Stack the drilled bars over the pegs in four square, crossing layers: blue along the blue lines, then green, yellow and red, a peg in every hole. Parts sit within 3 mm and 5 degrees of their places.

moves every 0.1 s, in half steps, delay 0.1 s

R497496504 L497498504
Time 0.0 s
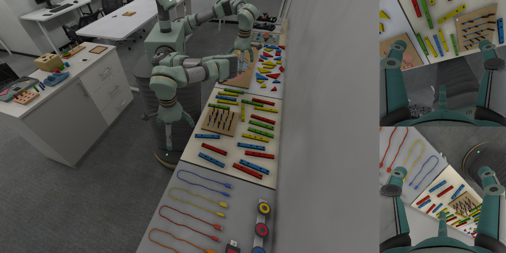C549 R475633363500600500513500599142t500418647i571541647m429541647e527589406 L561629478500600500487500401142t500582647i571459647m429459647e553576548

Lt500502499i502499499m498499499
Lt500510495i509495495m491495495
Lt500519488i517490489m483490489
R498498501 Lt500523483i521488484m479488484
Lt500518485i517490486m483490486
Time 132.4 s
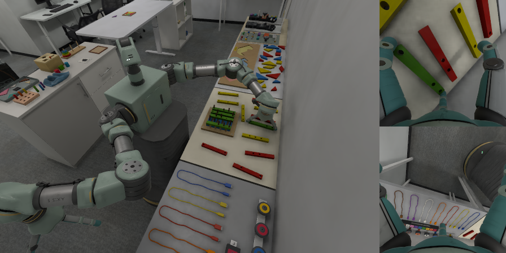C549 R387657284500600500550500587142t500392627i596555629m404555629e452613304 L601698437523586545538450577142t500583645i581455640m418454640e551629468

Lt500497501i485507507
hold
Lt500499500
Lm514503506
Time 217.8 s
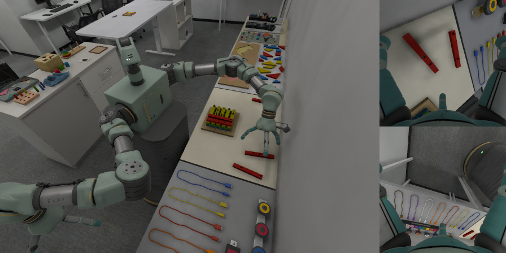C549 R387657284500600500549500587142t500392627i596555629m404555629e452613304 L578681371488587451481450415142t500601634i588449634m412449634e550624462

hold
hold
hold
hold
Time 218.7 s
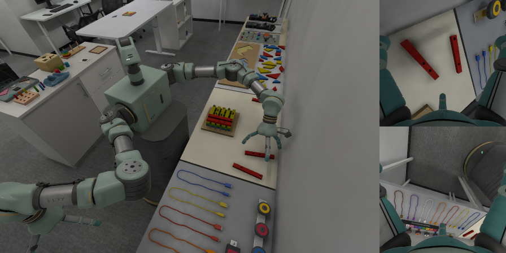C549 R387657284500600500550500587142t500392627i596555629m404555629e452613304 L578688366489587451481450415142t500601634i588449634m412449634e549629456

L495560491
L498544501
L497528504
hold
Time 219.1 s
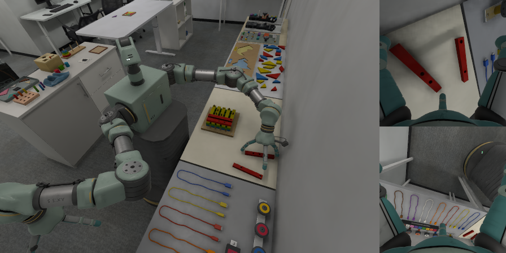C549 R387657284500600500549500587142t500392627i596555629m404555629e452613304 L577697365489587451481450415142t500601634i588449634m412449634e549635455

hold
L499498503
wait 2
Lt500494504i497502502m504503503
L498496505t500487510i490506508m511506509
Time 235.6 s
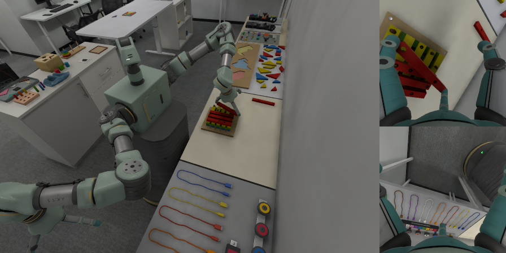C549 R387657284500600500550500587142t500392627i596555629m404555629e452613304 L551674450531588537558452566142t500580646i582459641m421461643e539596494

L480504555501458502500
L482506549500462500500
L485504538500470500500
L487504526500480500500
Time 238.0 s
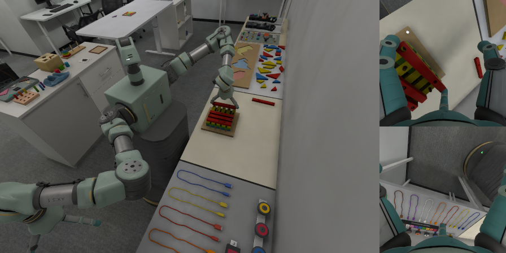C549 R388657284500600500550500587142t500392627i596555629m404555629e452613304 L546680462518589543532454583142t500580646i582459641m421461643e540603503

L498522501
L498514501
hold
hold
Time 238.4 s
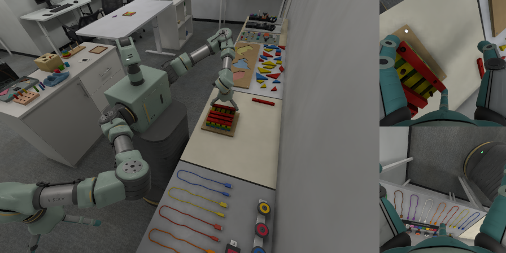C549 R388657284500600500550500587142t500392627i596555629m404555629e452613304 L546684462518589543532454583142t500580646i582459641m421461643e541605502

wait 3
L499498503t500501499i486505506m514505505
L500498504t500507496i492501503m507500502
Lt500516491i502495497m496494495
L500498504t500519489i506493493m491491491
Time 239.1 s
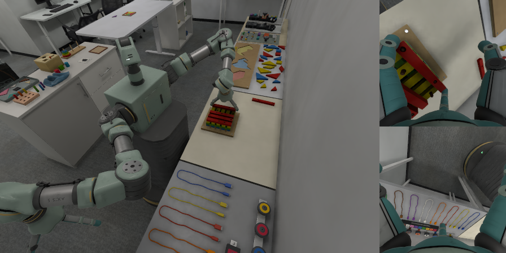C549 R387657284500600500550500587142t500392627i596555629m404555629e452613304 L546684462518589543532454583142t500584644i582459641m421461642e541605502

L500498504i507492493m491491491e504514507
L500496504i505493495m494492494e504516507
L500486504i501496498m498496498
L502472503
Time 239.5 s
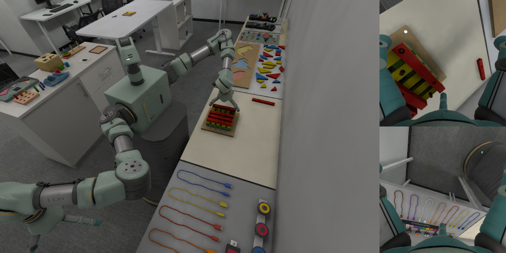C549 R388657284500600500550500587142t500392627i596555629m404555629e452613304 L546683463518589543532454583142t500601634i588450634m413450634e541607504

L516460507
L537458513
L569466525e486492524
L593476535502502499500e491506525
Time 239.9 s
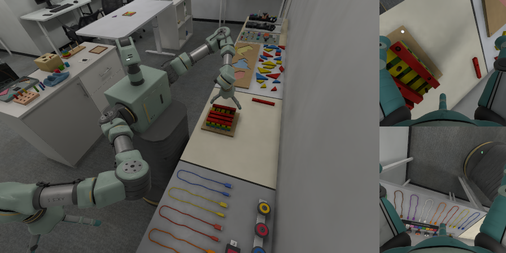C549 R387657284500600500549500587142t500392627i596555629m404555629e452613304 L551677464518589543532454583142t500601634i587449634m412450634e538603507

L608484540
L612490540502504499500e503518510
L614496539502504499500e508522502
L614498539503504498500e512522493
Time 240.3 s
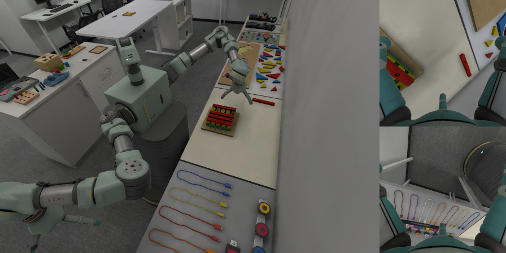C549 R388657284500600500549500587142t500392627i596555629m404555629e452613304 L571675471518588543533453582142t500601634i587449634m412450634e538606511

L614500539
L613502537503504498500
L612508536
L609512535503504498500
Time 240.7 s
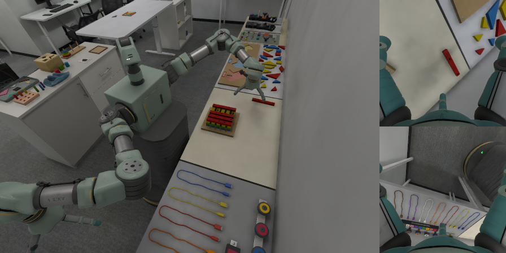C549 R388657284500600500549500587142t500392627i596555629m404555629e452613304 L592675478519588544535452581142t500601634i587449634m412450634e540609507

L601520533
L586524527
L561524518501502497500
L538520511
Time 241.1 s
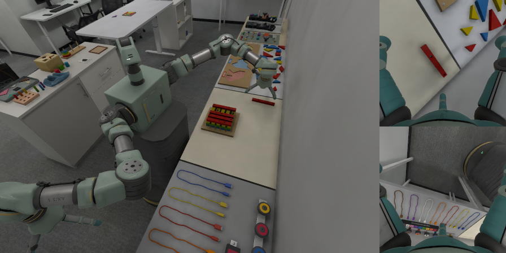C549 R388657284500600500549500587142t500392627i596555629m404555629e452613304 L610679484519587545536451580142t500601634i587449634m412450634e544615501

L517512506
L505504502
hold
hold
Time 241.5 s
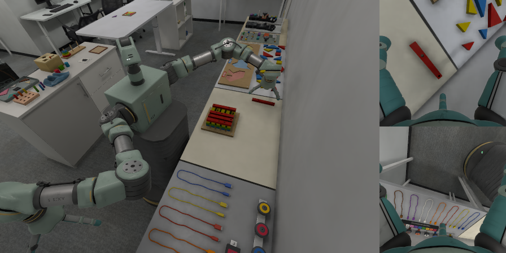C549 R388657284500600500549500587142t500392627i596555629m404555629e452613304 L614682485520587545536450579142t500601634i587449634m412450634e545617499

hold
hold
L505506509500502500500
L514516517
L522540527
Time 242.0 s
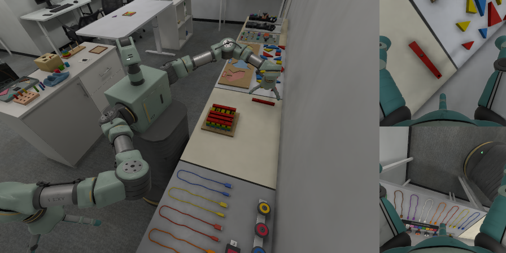C549 R387657284500600500550500587142t500392627i596555629m404555629e452613304 L615684487521587545536450579142t500601634i587449634m412450634e546618499

L523558528
L517566522
L509560511
L502544503
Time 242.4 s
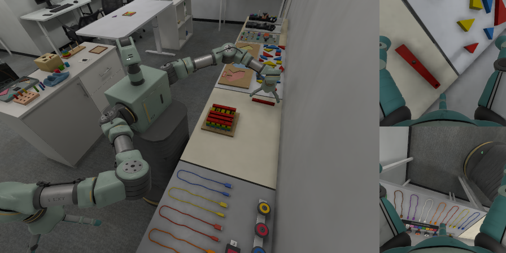C549 R388657284500600500549500587142t500392627i596555629m404555629e452613304 L619694490520587545536450579142t500601634i587449634m412450634e547625498

L498528501
L496512500
hold
hold
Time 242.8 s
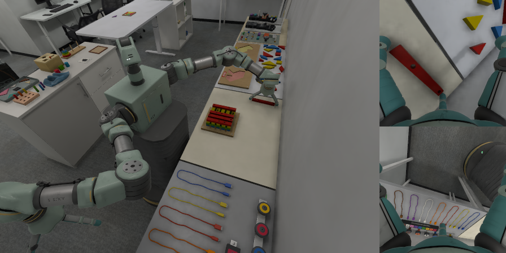C549 R388657284500600500549500587142t500392627i596555629m404555629e452613304 L619698490521587545536450579142t500601634i587449634m412450634e548628498

L498498501
hold
Lt500494504i496503503m504502503
L497496499t500487510i489507509m511506509
Lt500487509
L496496497t500488507i491505507m511506508
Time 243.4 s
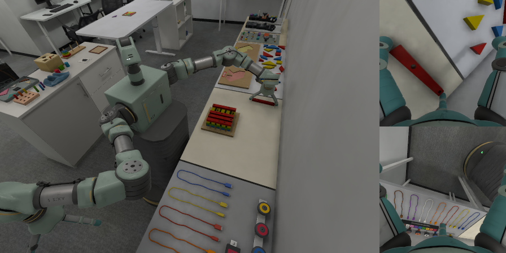C549 R388657284500600500550500587142t500392627i596555629m404555629e452613304 L619698490521587545536450579142t500593641i582453639m417453639e548628498

Lt500489504i502498498m500499499
L496498497t500492503
hold
Lt500507497i492504505m508504505
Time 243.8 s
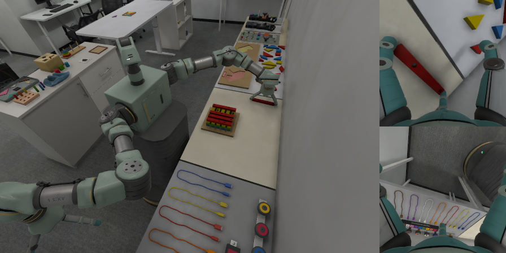C549 R388657284500600500550500587142t500392627i596555629m404555629e452613304 L618698489521587545536450579142t500580646i583453638m418453639e548627498

Lt500504498i487507507m513507507
Lt500500499i484509508m516509508
Lt500496501m515507507
Li485505507
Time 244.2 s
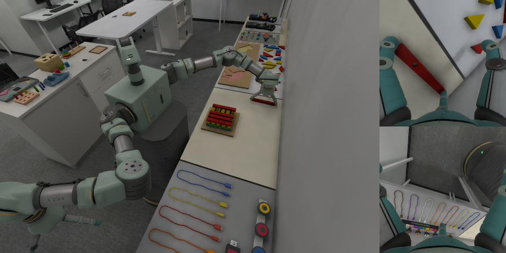C549 R388657284500600500549500587142t500392627i596555629m404555629e452613304 L618698489521587545536450579142t500582645i581458640m420458641e548627498

hold
hold
L497480499
L497460499
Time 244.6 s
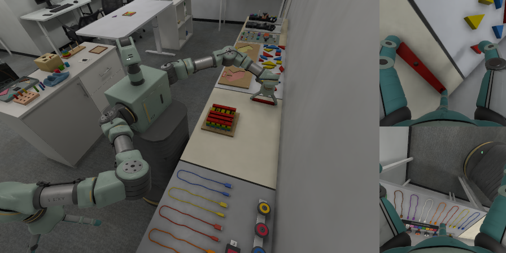C549 R388657284500600500549500587142t500392627i596555629m404555629e452613304 L618698489521587545536450579142t500580645i581459641m420459642e548627498

L492428498
L481406495
L456398483
L431406472
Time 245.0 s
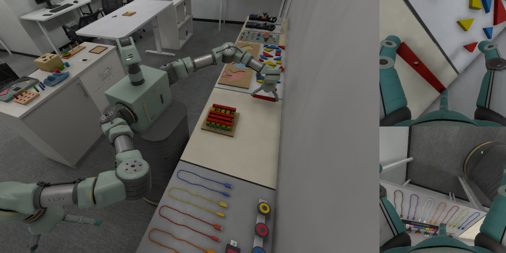C549 R388657284500600500549500587142t500392627i596555629m404555629e452613304 L617685488521587545536450579142t500580645i581459641m420459642e545618501

L407430461500498500500e476452532
L392454455498496501500e480468530
L385478450
L382490449
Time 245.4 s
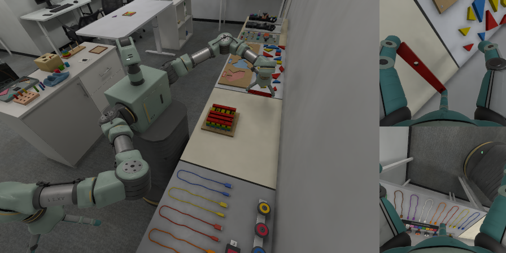C549 R387657284500600500550500587142t500392627i596555629m404555629e452613304 L600674481521587545535451579142t500580645i581459641m420459642e541611508

L381498448499496503500
L378500447
L378502447497496502500
L380502446497496502500
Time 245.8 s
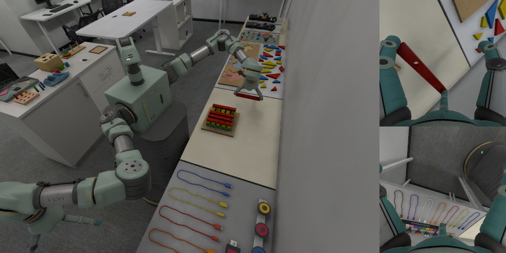C549 R388657284500600500550500587142t500392627i596555629m404555629e452613304 L578673471520587545534451580142t500580645i581459641m420459642e539608509

L381504448
L381506448497496504500
L387508451e517500456
L400510457e517502453
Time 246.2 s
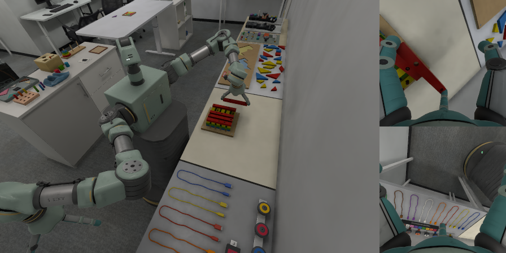C549 R388657284500600500550500587142t500392627i596555629m404555629e452613304 L557674461519588544533452581142t500580645i581459641m420459642e541608503

L424510467498498501500e515504457
L448512477
L471508489
hold
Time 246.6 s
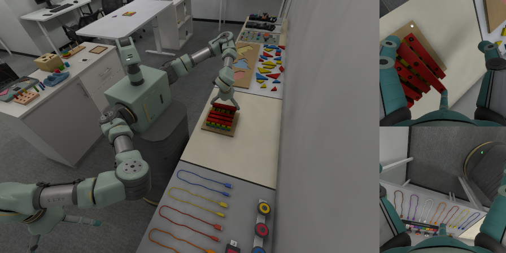C549 R387657284500600500549500587142t500392627i596555629m404555629e452613304 L544676455518588544532453582142t500580645i581459641m420459642e543609497

hold
hold
hold
hold
L498508501499498503500
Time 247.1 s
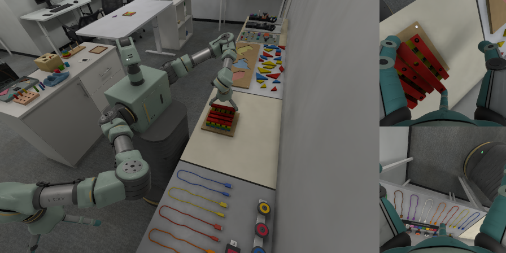C549 R387657284500600500549500587142t500392627i596555629m404555629e452613304 L543677455518588543532453582142t500580645i581459641m420459642e544609497

L498520501497496504500
L499526503
L501524502
L499522503
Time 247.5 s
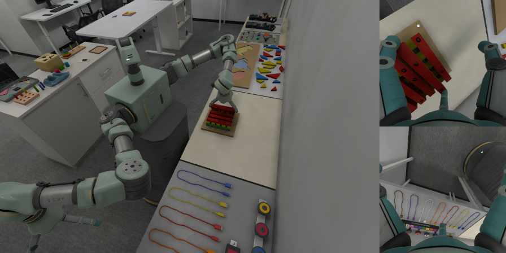C549 R388657284500600500550500587142t500392627i596555629m404555629e452613304 L543681455515589543532454583142t500580645i581459641m420459642e545612497

L498522501
L498514501
hold
hold
